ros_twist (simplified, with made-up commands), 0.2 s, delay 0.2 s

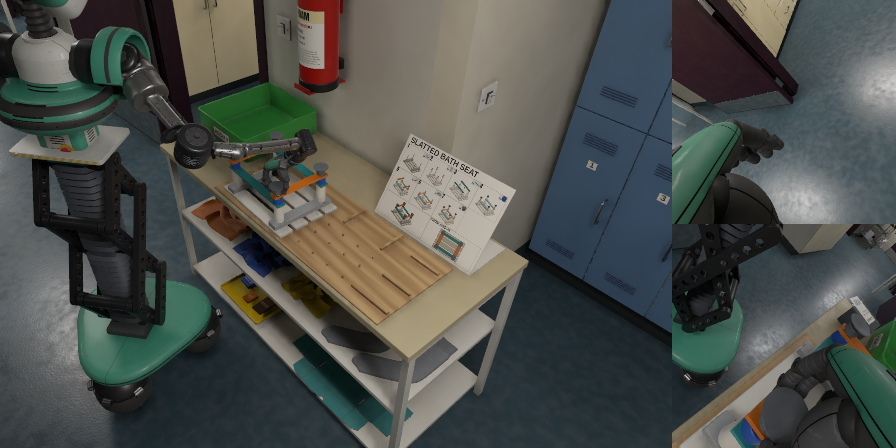R 70 -595 175, 0 0 -100, 34 94 0, 33, tips 15 20 125, 24 69 126, 6 68 126, -10 41 66, -21 39 59. L 329 378 331, 0 0 -100, -100 -1 0, 96, tips 15 12 123, 21 -106 124, 4 -106 125, -13 -107 122, -28 -104 102. Base. Camera -1293 -977 1220, 76 10 -65, 15 -99 2

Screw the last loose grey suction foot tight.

right_twist: {linear: {x: 0.000, y: 0.000, z: 0.000}, angular: {x: 0.00, y: 0.00, z: 0.00}}
right_gripper: {position: 0.015}
right_thumb: {thumb_x: 0.005, thumb_y: 0.052, thumb_z: -0.011}
right_index: {index_x: -0.003, index_y: -0.022, index_z: -0.008}
right_middle: {middle_x: 0.000, middle_y: -0.024, middle_z: -0.007}
right_ring: {ring_x: 0.000, ring_y: 0.000, ring_z: -0.005}
right_little: {little_x: 0.002, little_y: 0.000, little_z: -0.012}
left_twist: {linear: {x: 0.000, y: 0.000, z: 0.000}, angular: {x: 0.00, y: 0.00, z: 0.00}}
left_gripper: {position: 0.096}
left_thumb: {thumb_x: 0.000, thumb_y: 0.000, thumb_z: 0.000}
left_index: {index_x: 0.000, index_y: 0.000, index_z: 0.000}
left_middle: {middle_x: 0.000, middle_y: 0.000, middle_z: 0.000}
left_ring: {ring_x: 0.000, ring_y: 0.000, ring_z: 0.000}
left_little: {little_x: 0.000, little_y: 0.000, little_z: 0.000}
cmd_vel: {linear: {x: 0.000, y: 0.000}, angular: {z: 0.00}}
